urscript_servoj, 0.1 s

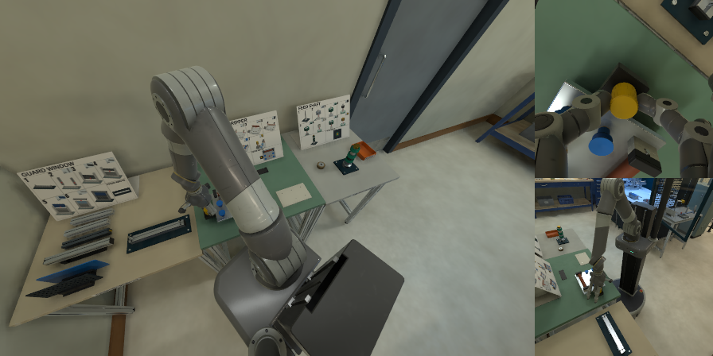R joints 5 35 9 124 -20 26 -2, 495 25 82, 0 0 -100, 99 17 0, 24, tips 0 -24 175, 30 97 176, 0 22 178, -30 96 176. Torso joints 874. Base. Head -45 53. Camera -8 104 885, 42 -43 -80, -71 -70 0
servoj([0.0900, 0.6024, 0.1623, 2.1559, -0.3444, 0.4614, -0.0307])
rq_move(215)
set_thumb([0.000, -0.024, 0.175])
set_index([0.030, 0.097, 0.176])
set_middle([0.000, 0.022, 0.178])
set_ring([-0.030, 0.096, 0.176])
set_torso([0.874])
set_base([0.000, 0.000, 0.0000])
set_head([-0.7924, 0.9248])

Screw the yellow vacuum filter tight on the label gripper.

servoj([0.0445, 0.5973, 0.1154, 2.1555, -0.2904, 0.4608, 0.1033])
rq_move(238)
set_thumb([0.000, -0.023, 0.175])
set_middle([0.000, 0.019, 0.177])
set_ring([-0.030, 0.097, 0.175])
set_base([0.000, 0.000, -0.0005])
